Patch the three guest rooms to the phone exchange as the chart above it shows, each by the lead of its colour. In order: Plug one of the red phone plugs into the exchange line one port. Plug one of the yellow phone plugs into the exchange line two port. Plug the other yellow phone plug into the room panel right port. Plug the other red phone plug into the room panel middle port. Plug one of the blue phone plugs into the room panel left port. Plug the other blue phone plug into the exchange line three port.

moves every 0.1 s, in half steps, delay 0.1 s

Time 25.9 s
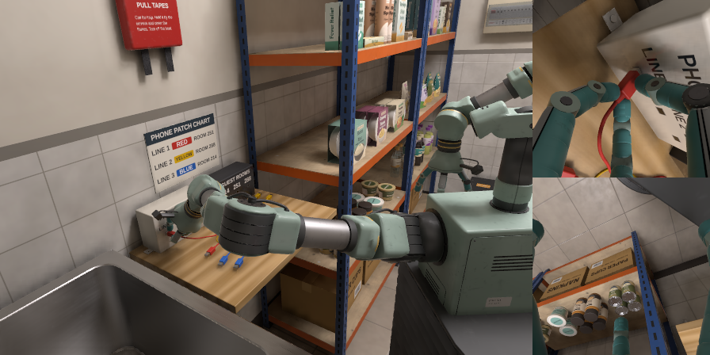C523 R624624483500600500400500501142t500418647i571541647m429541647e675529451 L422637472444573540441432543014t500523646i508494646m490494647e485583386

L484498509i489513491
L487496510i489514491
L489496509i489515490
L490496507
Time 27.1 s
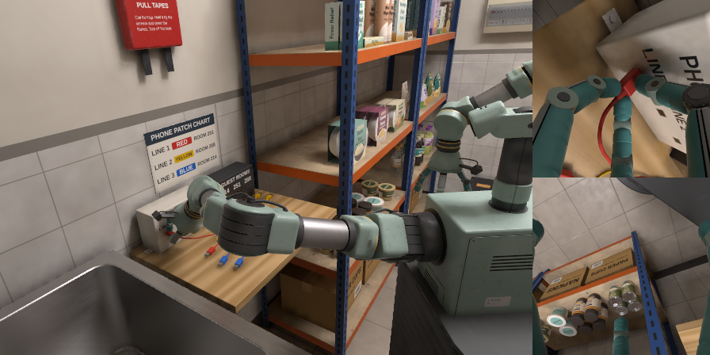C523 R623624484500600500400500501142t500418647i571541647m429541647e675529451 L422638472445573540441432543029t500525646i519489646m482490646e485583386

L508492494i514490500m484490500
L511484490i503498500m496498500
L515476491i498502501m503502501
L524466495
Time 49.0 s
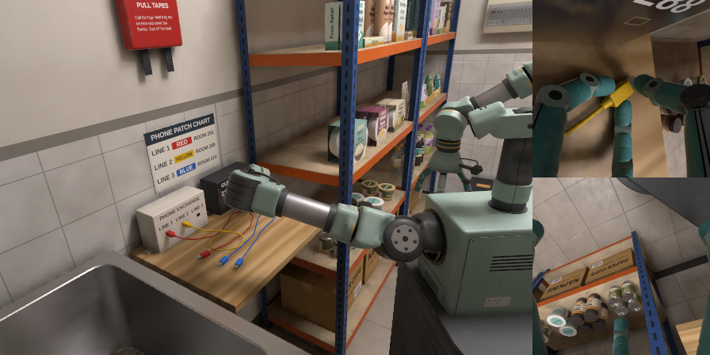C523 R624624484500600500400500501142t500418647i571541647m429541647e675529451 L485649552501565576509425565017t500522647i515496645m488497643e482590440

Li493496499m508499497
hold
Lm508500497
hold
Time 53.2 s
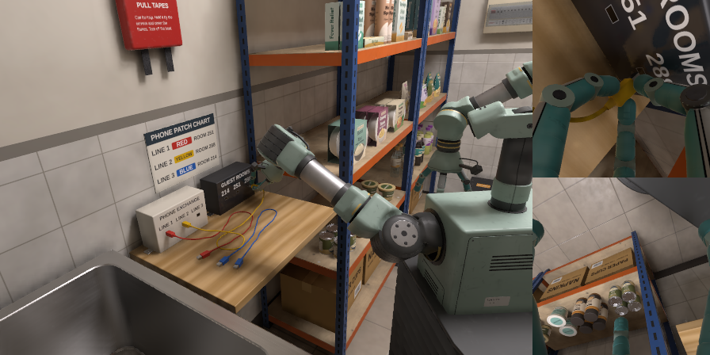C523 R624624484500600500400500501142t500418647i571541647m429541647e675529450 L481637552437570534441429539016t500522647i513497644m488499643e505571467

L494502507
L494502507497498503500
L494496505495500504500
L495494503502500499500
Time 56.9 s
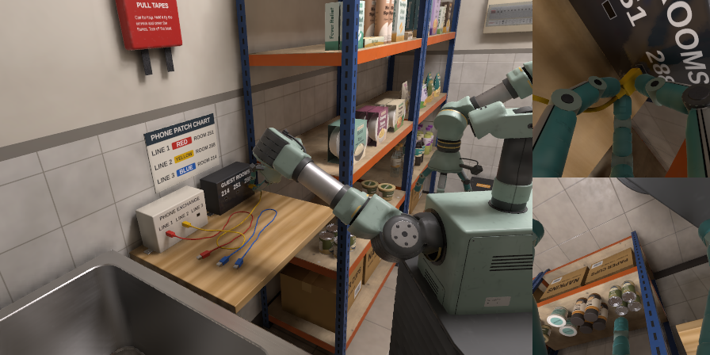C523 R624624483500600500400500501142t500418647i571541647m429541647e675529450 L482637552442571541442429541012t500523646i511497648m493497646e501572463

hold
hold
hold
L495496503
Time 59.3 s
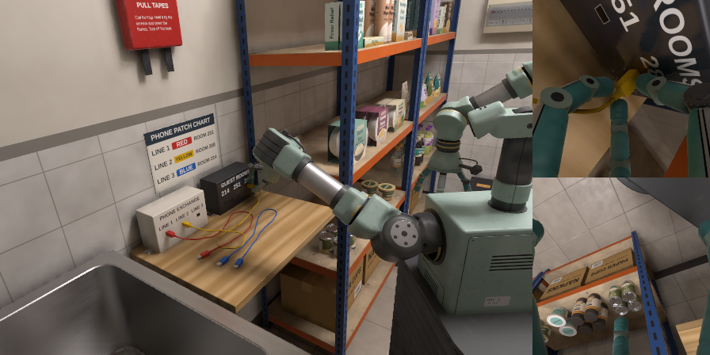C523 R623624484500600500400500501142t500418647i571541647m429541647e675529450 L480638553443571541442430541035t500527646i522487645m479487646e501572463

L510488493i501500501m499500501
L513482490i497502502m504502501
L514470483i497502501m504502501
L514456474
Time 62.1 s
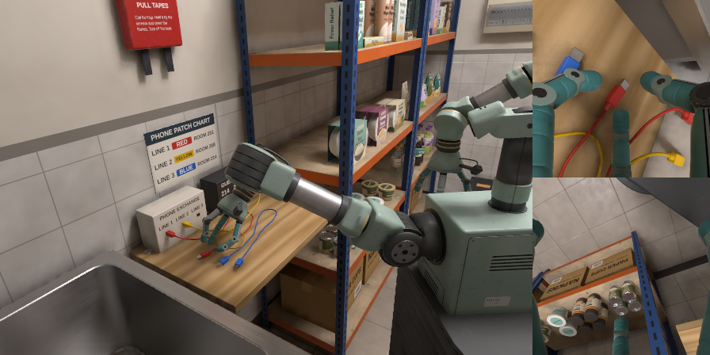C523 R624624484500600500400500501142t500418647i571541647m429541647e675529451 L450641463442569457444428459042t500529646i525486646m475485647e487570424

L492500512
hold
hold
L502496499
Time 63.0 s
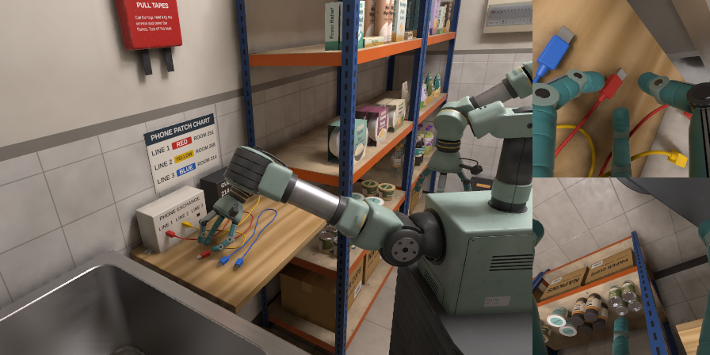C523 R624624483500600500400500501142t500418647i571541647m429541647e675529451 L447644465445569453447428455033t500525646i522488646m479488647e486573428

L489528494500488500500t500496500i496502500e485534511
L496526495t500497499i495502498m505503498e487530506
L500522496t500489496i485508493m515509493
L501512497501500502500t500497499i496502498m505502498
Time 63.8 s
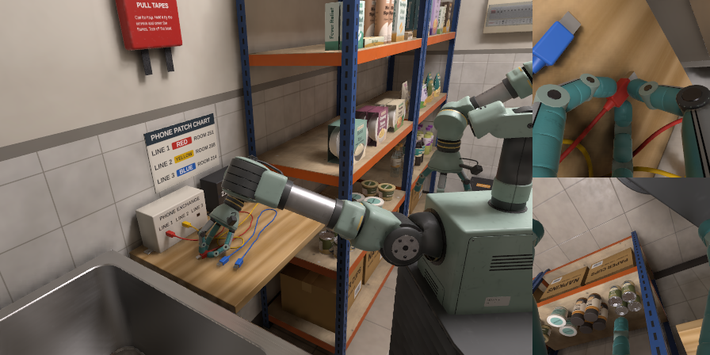C523 R624624484500600500400500501142t500418647i571541647m429541647e675529451 L445649464447569451449428453018t500519646i515494644m485494644e483578429

Li506492504m493492504
Li507492504m493492504
Li507491504m493492504
Li486506494m514506495
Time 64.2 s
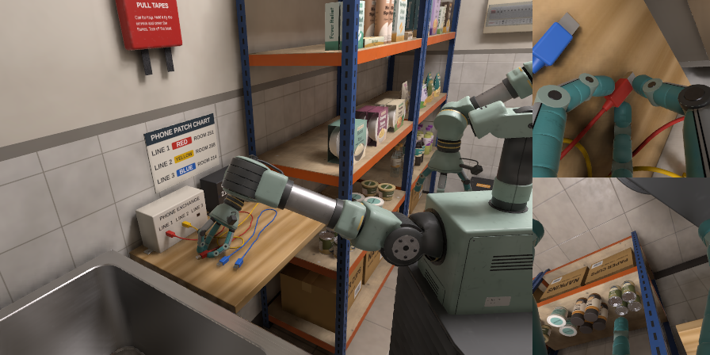C523 R624624483500600500400500501142t500418647i571541647m429541647e675529451 L445648464447569451450428453021t500521647i516493646m484492646e484578429

Li484507491m515507493
Lm514506493
Li488502494m511501495
Li488500495m511498496
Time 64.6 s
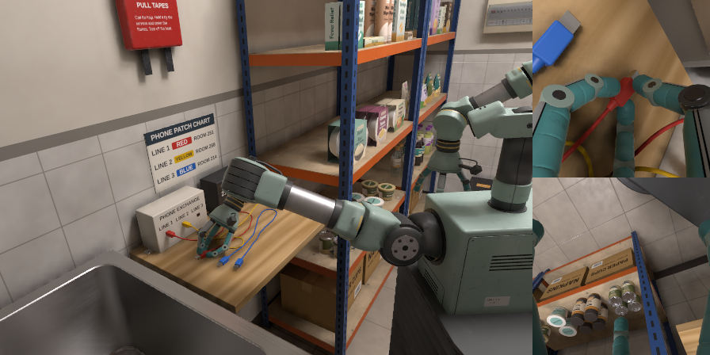C523 R623624484500600500400500501142t500418647i571541647m429541647e675529451 L445649464447569451449428453015t500521647i512498643m487498644e483578429

hold
hold
hold
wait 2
L504488498
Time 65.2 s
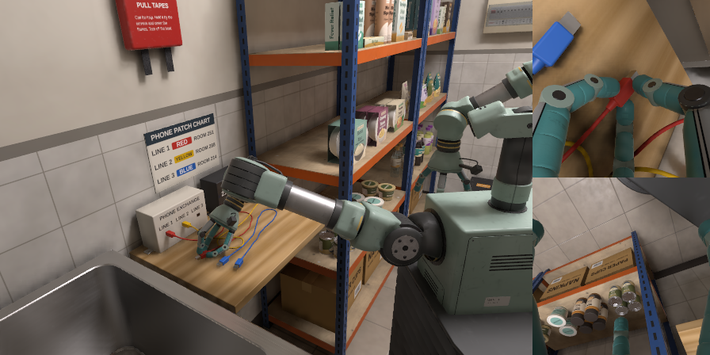C523 R624624484500600500400500501142t500418647i571541647m429541647e675529451 L445649464447569451449428453015t500521647i512497644m486497644e483578429

L506474499
L512454503500502500500
L521438508500506500500
L534426526500518500500
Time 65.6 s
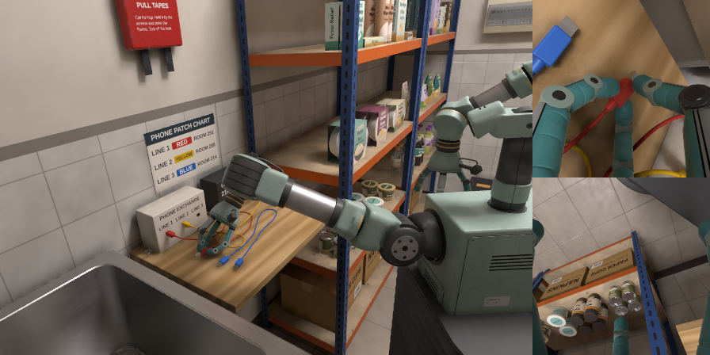C523 R624624484500600500400500501142t500418647i571541647m429541647e675529451 L447643465446569452448428454016t500521647i512497644m486495645e486573429

L545422545502530499500
L556430569502546499500
L562440586502556499500
L562456597500564500500
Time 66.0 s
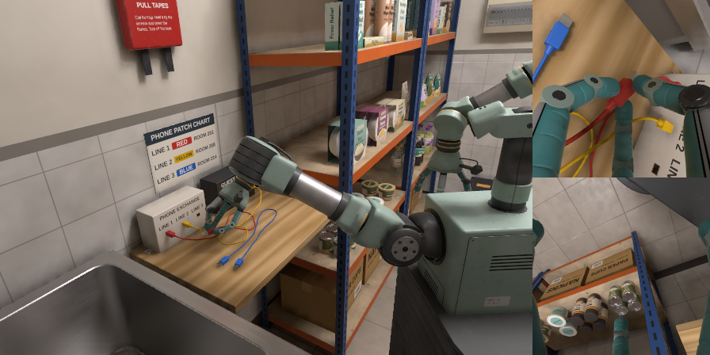C523 R624624483500600500400500501142t500418647i571541647m429541647e675529451 L456630478436570469438428469016t500521647i512497644m486495645e491564430

L560466602499566498500
L557478604501568497500
L553488605501568497500
L549498607501568497500
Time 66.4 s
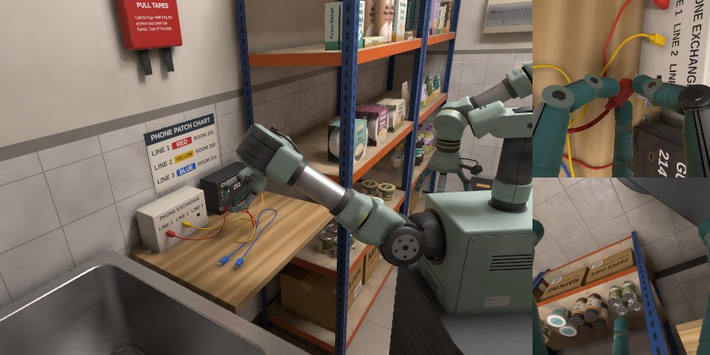C523 R624624484500600500400500501142t500418647i571541647m429541647e675529451 L466625496429570495430429495016t500521647i512497644m486495645e494562434

L545506611501568497500e487530528
L539514614501566497500e484540532
L530522614502562499500
L519530603502552499500
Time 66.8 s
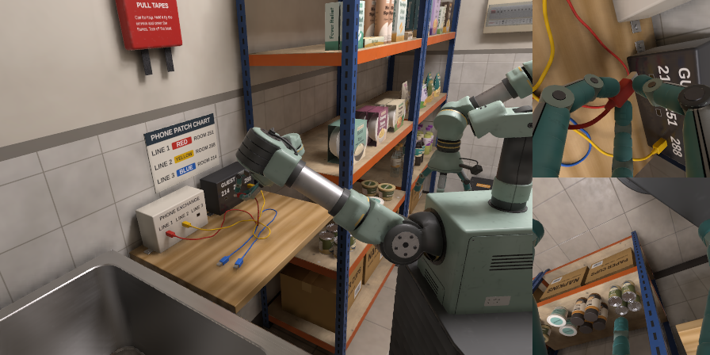C523 R624624483500600500400500501142t500418647i571541647m429541647e675529451 L474628522435571527435430529016t500521647i512497644m486495645e492567441

L507534587502540499500
L497534561502526499500
L490530540502514499500
L488520521
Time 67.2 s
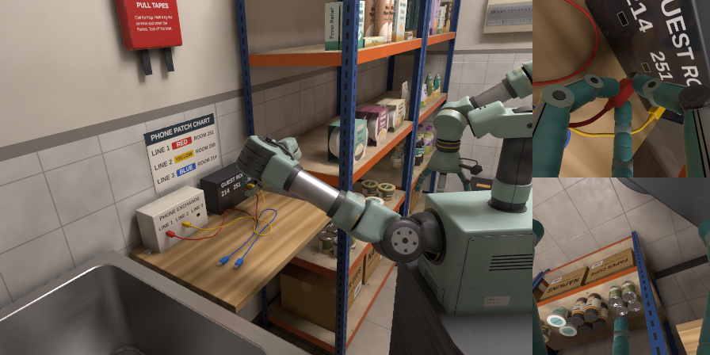C523 R624624484500600500400500501142t500418647i571541647m429541647e675529450 L475634535442572539441430541016t500521647i512497644m486494645e491573447

L490512511
hold
hold
hold
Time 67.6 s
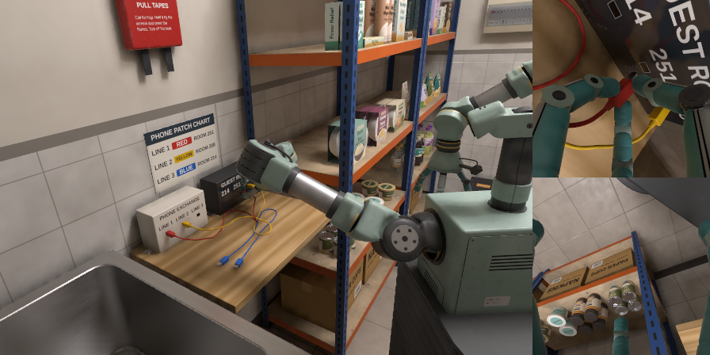C523 R624624484500600500400500501142t500418647i571541647m429541647e675529450 L473637537443572540442430541016t500521647i512497644m486494645e491575448

hold
hold
hold
hold
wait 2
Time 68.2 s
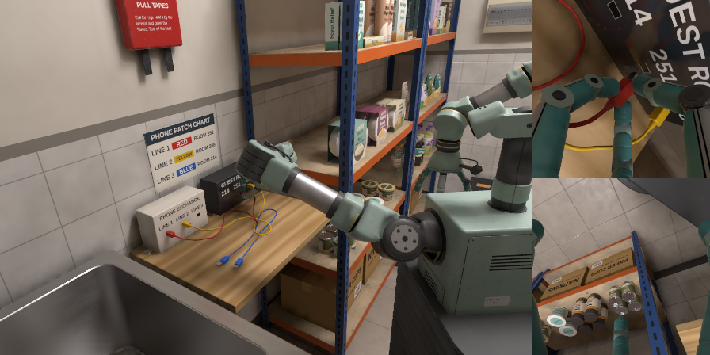C523 R624624484500600500400500501142t500418647i571541647m429541647e675529450 L473637537443571540442430541016t500521647i512497644m486494645e490575448

hold
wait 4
L496496502509498496500
L491494504515496493500
L488494503516496492500
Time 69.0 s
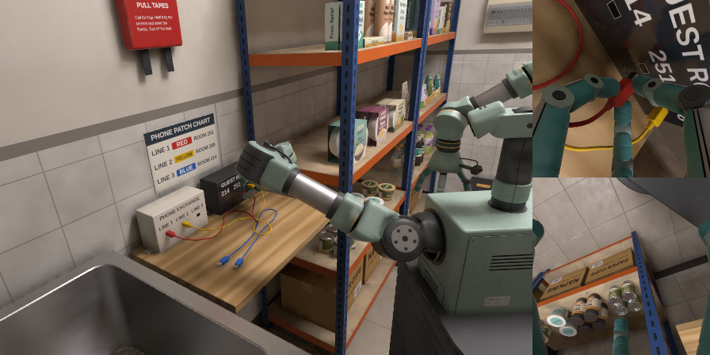C523 R624624484500600500400500501142t500418647i571541647m429541647e675529450 L472637538444571544439429536016t500521647i512497644m486494645e489576446

L491494504512496497500
L494500505
L495502509
L495500509496500502500
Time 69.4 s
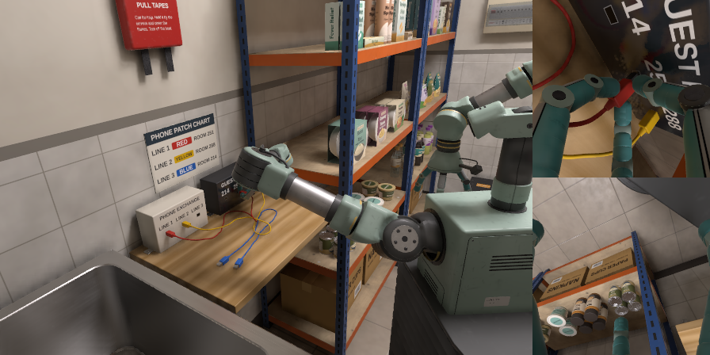C523 R624624484500600500400500501142t500418647i571541647m429541647e675529450 L470637540444570545438429533016t500521647i512497644m486494645e488578446

L496496506495500504500
L495494503502500499500
L494494501510500493500
L492496502508500494500
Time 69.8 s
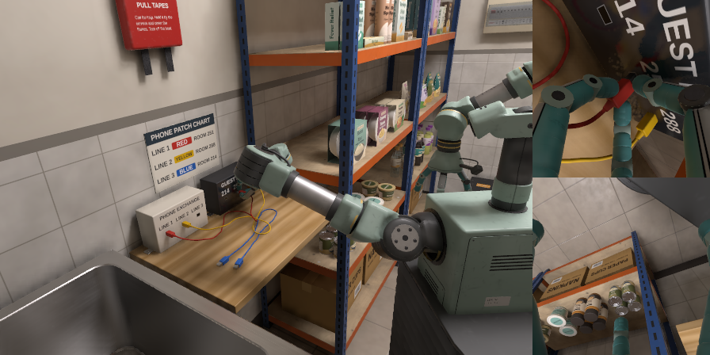C523 R624624483500600500400500501142t500418647i571541647m429541647e675529450 L470637540445570546437429532016t500521647i512496644m487494645e488579446

L493496503500500500500
L495496504495502504500
hold
hold
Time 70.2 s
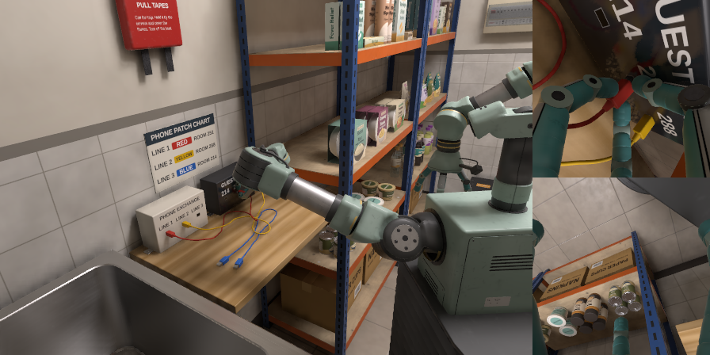C523 R624624483500600500400500501142t500418647i571541647m429541647e675529451 L469637541445570545438429533016t500520647i512495644m487493645e488579447

hold
Li491502496m508502496
L499498498i497501499m503501499
L501498497499500503500i501500500m499500500
L505498496497500503500t500503500i502499500m498499500
L510498493494502505500t500504500i502498500m498498500
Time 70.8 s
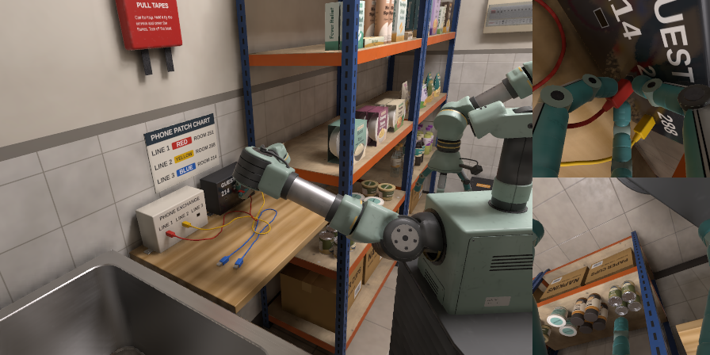C523 R624624484500600500400500501142t500418647i571541647m429541647e675529451 L469637541444570545438429534018t500520647i514495644m485493645e489578447

L516498491490504507500
L517496490490504507500t500501500m499499500
L516496491492504506500t500499500
hold
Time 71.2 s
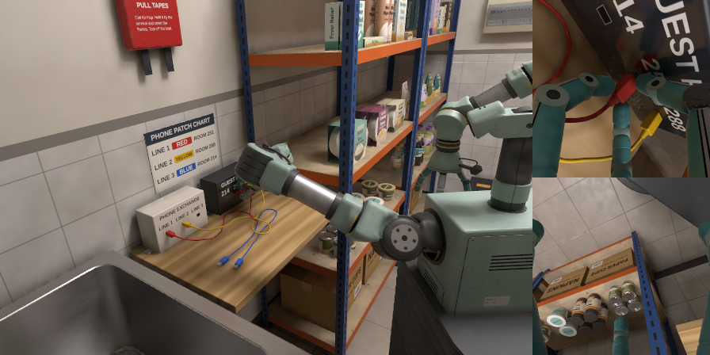C523 R624624484500600500400500501142t500418647i571541647m429541647e675529450 L471637540442570542442429539023t500524647i516493644m484491645e490576448

Li501499500m499499500
Li503498501m498498501
Li503497502m497498501
Li503497502
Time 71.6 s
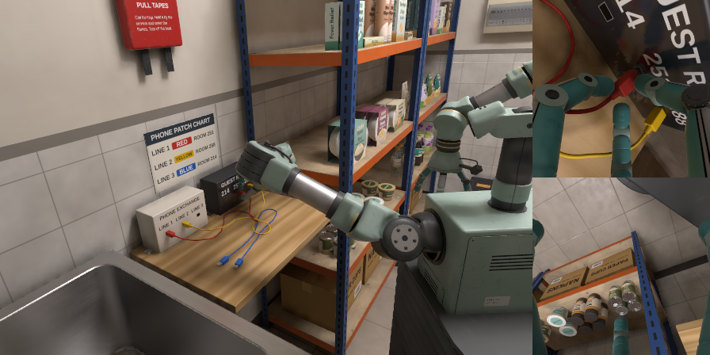C523 R624624484500600500400500501142t500418647i571541647m429541647e675529450 L472637539442570542443429540026t500523647i518491646m482489646e490575448

Li492503501m508505501
Lm508505500
Li490505499m509505499
Li489506497m510506497
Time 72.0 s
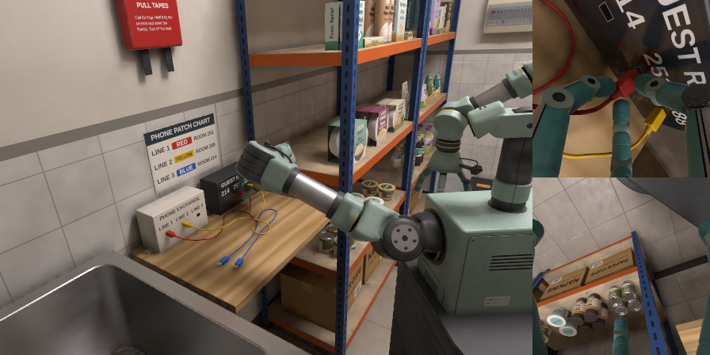C523 R624624483500600500400500501142t500418647i571541647m429541647e675529450 L472637539442570542443429541016t500523647i511493647m489494646e490575448

Li489507496m510506497
Li489507495m511506496
L500496500m513506494
Lm515506492
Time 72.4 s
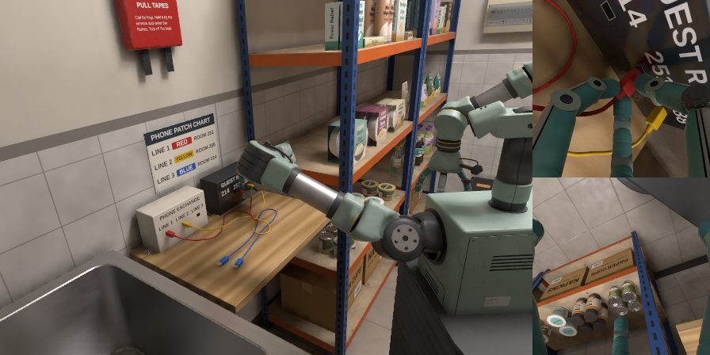C523 R624624483500600500400500501142t500418647i571541647m429541647e675529450 L472637539442570542443429541012t500523647i510496647m491497647e490575448

Lm517506490
Li489504495m518505489
Lm518504489
hold
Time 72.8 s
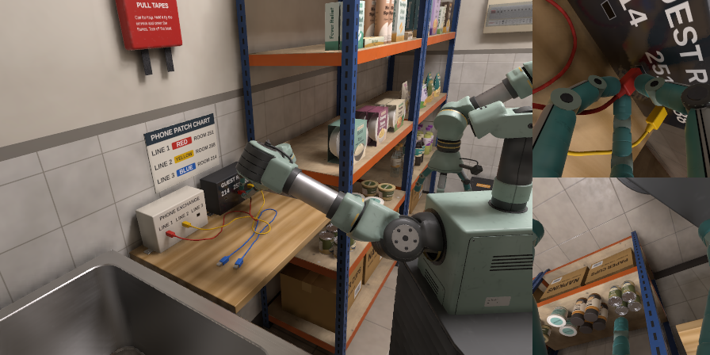C523 R624624483500600500400500501142t500418647i571541647m429541647e675529451 L472637539442570542443429541012t500523647i511497647m493497646e490575448

hold
L495496503
L490494507
L486492509
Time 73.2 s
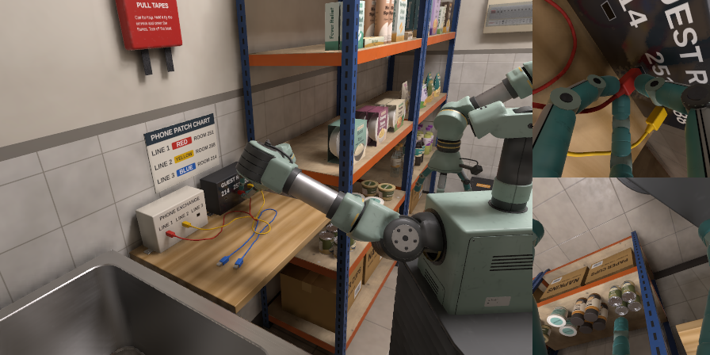C523 R624624483500600500400500501142t500418647i571541647m429541647e675529451 L472637539443571541442429541013t500523647i513495648m495495646e490576449

L483492510501500502500
L481494511m503506497
L480496514m504511495
L482498513m506517493
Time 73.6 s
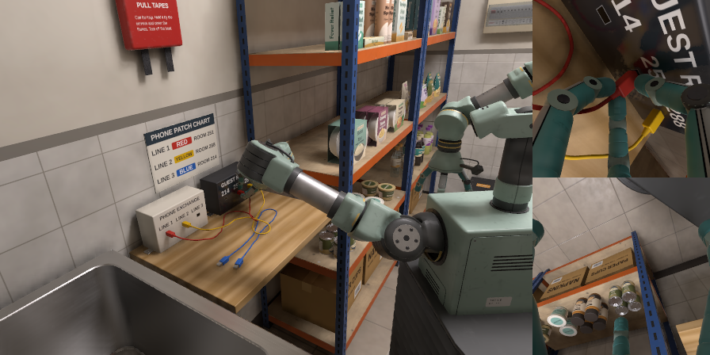C523 R624624483500600500400500501142t500418647i571541647m429541647e675529451 L470637540443571541442429541015t500523647i510492648m491493646e491576449

L485498511m509519490
L488496508m509520490
L489496505
L495496503
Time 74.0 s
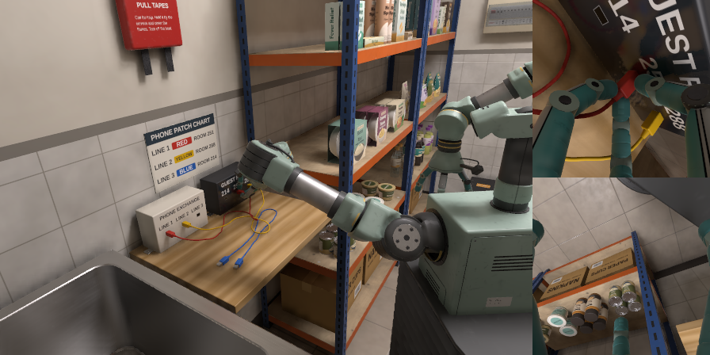C523 R624624483500600500400500501142t500418647i571541647m429541647e675529451 L470637540443571541442430541013t500523647i509494647m491495646e491576450

L499496498
hold
hold
Lm511498497
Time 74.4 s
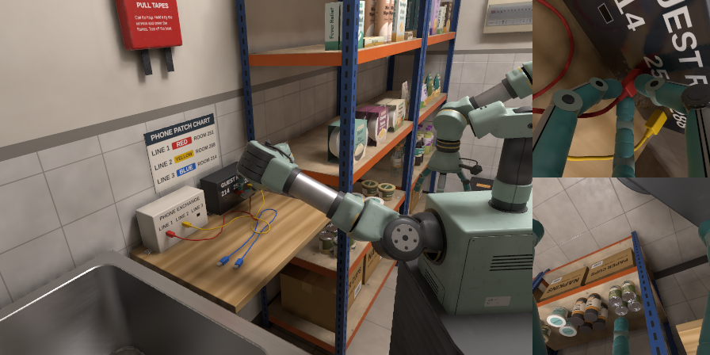C523 R624624484500600500400500501142t500418647i571541647m429541647e675529451 L471638540443571541442429541012t500523647i508497647m490499646e490576449

Lm516497495
Lm519495494
L500496500t500502500i514491499m486491500
L504500498500500500500t500506500i520488498m478488499
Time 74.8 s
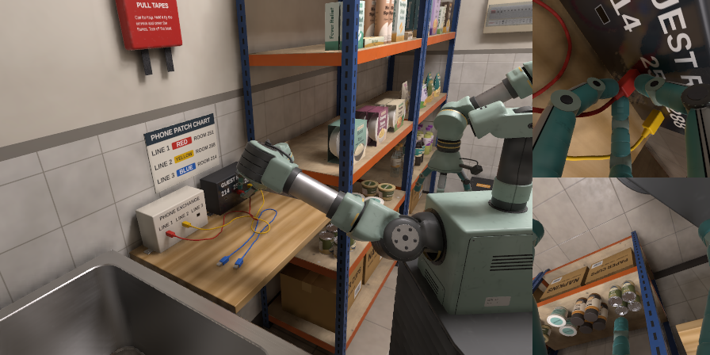C523 R624624484500600500400500501142t500418647i571541647m429541647e675529451 L471637540442570542443429541020t500524647i514492647m489491646e491576449

L506500495i521488497m475488498
L508494494i510494500m488495500
L510486493i501500501m499500501
L511480490i497502501
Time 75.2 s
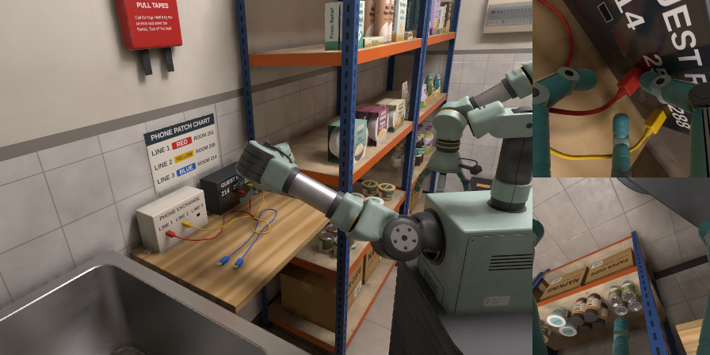C523 R624624484500600500400500501142t500418647i571541647m429541647e675529450 L471637539442570542443429541047t500529647i528483646m471483646e491575449

L515472484
L517460475i498501500m502501500
L516446458500498500500
L512438431500496500500
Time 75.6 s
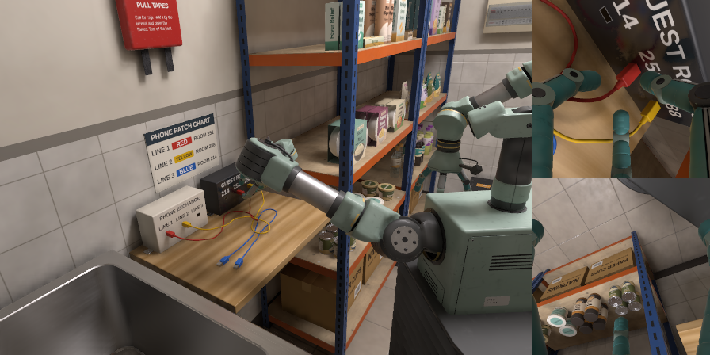C523 R624624484500600500400500501142t500418647i571541647m429541647e675529450 L474629534442570541442429540042t500529647i525485646m474485647e491572444

L506440403500490500500
L497448380500482500500
L490460368500472500500e488490411
L485472362498462501500e496486420
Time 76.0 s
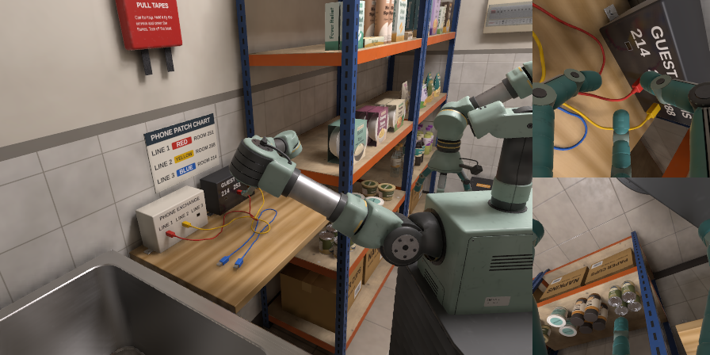C523 R624624483500600500400500501142t500418647i571541647m429541647e675529451 L474621514439570536439429534042t500529647i525485646m475485647e488569427

L483484367498448501500
L481492379498436501500
L483500396499428503500
L484504413499424503500
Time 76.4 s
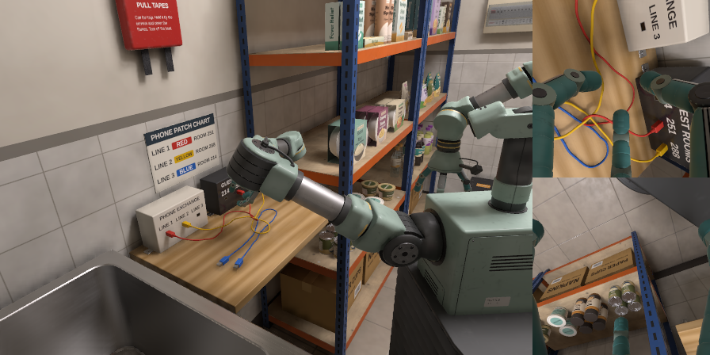C523 R624624483500600500400500501142t500418647i571541647m429541647e675529451 L470619491429570511431429509042t500529647i525485646m475485647e490563419

L485510425498422501500
L485512434498424501500
L486514441498424501500
L487516442498426501500
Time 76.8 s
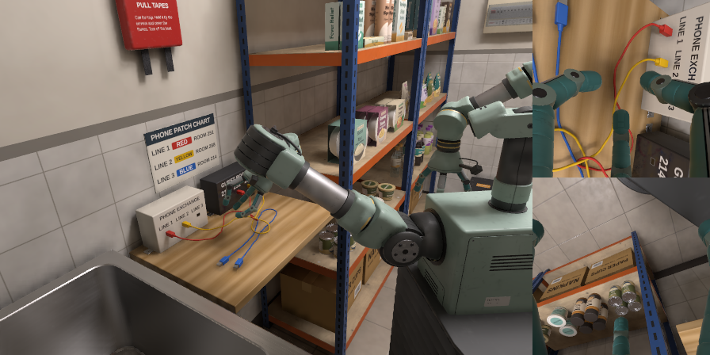C523 R624624484500600500400500501142t500418647i571541647m429541647e675529451 L467623475434570471437428471042t500529647i525485646m475485647e494559425

L485520443498426501500
L484528441500426500500
L484540441500434500500
L486554440500450500500e468548502
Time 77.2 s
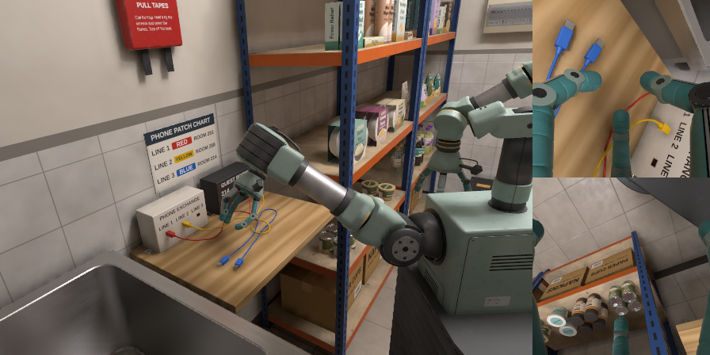C523 R624624484500600500400500501142t500418647i571541647m429541647e675529451 L464629464454570445456428446042t500529647i525485646m475485647e493562430

L488560450498468501500
L492554464
L495540480
L500526491500500500500
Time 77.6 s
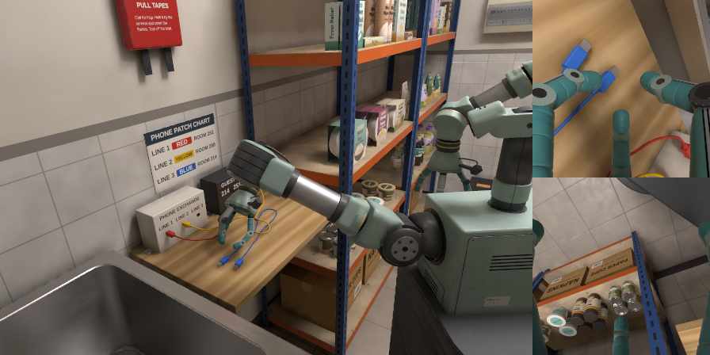C523 R623624483500600500400500501142t500418647i571541647m429541647e675529451 L463639458459569440461428443042t500529647i525485646m475485647e487570428

L503514497
L501506497
L501500497
hold
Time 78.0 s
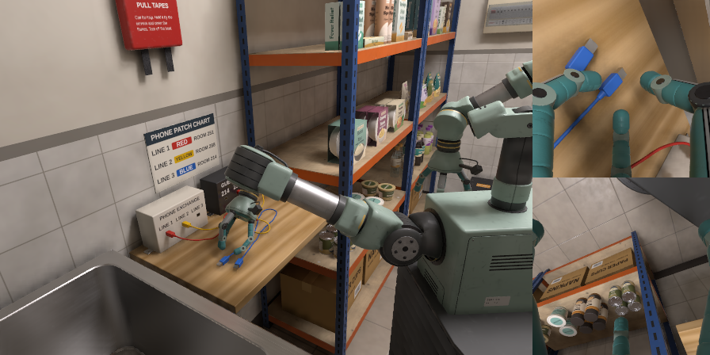C523 R624624484500600500400500501142t500418647i571541647m429541647e675529451 L463641458460569440461428443042t500529647i525485646m475485647e486572428

hold
L497506493502498499500t500496500i497502500m504502500
L490516487502496499500t500495500i496502500m504503500
L489526485t500495500i496502500m504503500
L492528488500496500500t500495500i496502500m504503500
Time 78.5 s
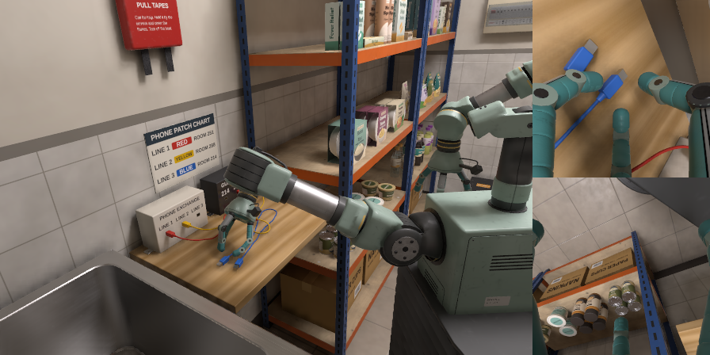C523 R624624484500600500400500501142t500418647i571541647m429541647e675529451 L461644456461570440462428442035t500525647i523487646m478487647e485574427

L497528493t500497500i496502500m504502500
L500524496t500493497i493503497m509505496
L500520496t500486494i484505493m518510491
Lt500501501i503494503m500500501
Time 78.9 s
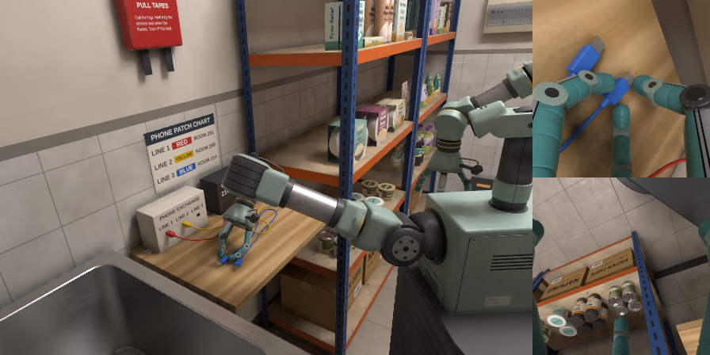C523 R624624484500600500400500501142t500418647i571541647m429541647e675529451 L461648456462570439462428441013t500516644i512499641m486493644e484577428

Li508491506m495497503
Li510488507m494494504
Lt500503501i506490504m493493504
Li485505494m515506493
